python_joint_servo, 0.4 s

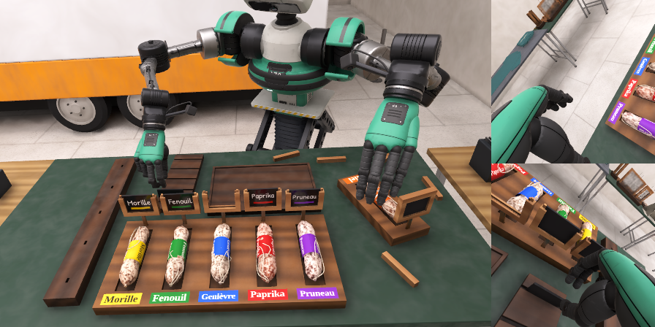R joints 95 41 -90 88 71 -54 28, 626 -117 923, 0 -1 -100, 91 41 0, 24, tips 15 27 124, 23 66 126, 6 66 125, -10 40 66, -22 39 60. L joints 91 56 -48 71 67 -84 7, 626 419 1110, 0 0 -100, -100 0 0, 96, tips 15 12 123, 21 -106 124, 4 -106 125, -13 -107 122, -28 -104 102. Torso joints 230. Base. Camera 1148 475 1485, -70 -43 -57, -49 87 -5
right.servo_j([1.661, 0.714, -1.578, 1.530, 1.237, -0.946, 0.495])
right.gripper.move(0.024)
right.move_thumb(0.015, 0.027, 0.124)
right.move_index(0.023, 0.066, 0.126)
right.move_middle(0.006, 0.066, 0.125)
right.move_ring(-0.010, 0.040, 0.066)
right.move_little(-0.022, 0.039, 0.060)
left.servo_j([1.580, 0.970, -0.844, 1.235, 1.173, -1.474, 0.129])
left.gripper.move(0.096)
left.move_thumb(0.015, 0.012, 0.123)
left.move_index(0.021, -0.106, 0.124)
left.move_middle(0.004, -0.106, 0.125)
left.move_ring(-0.013, -0.107, 0.122)
left.move_little(-0.028, -0.104, 0.102)
torso.move(0.230)
base.move(0.000, 0.000, 0.000)

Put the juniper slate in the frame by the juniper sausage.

right.servo_j([1.660, 0.689, -1.577, 1.490, 1.275, -0.967, 0.453])
right.gripper.move(0.020)
right.move_thumb(0.015, 0.030, 0.124)
right.move_index(0.023, 0.063, 0.126)
right.move_middle(0.006, 0.064, 0.125)
right.move_ring(-0.010, 0.040, 0.065)
right.move_little(-0.021, 0.039, 0.060)
left.servo_j([1.580, 0.969, -0.845, 1.234, 1.173, -1.474, 0.128])
